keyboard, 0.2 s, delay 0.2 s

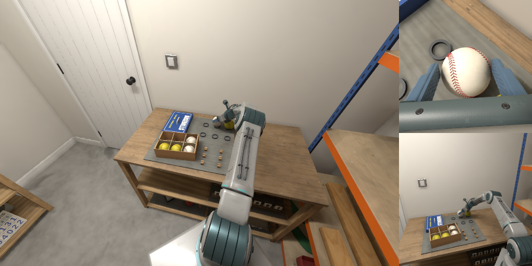R 136 671 888, -43 70 57, 80 0 60, 70. Base. Head -28 42. Camera 757, 0 67 74, 100 0 0

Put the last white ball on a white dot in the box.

> a37 r11 s28 x6
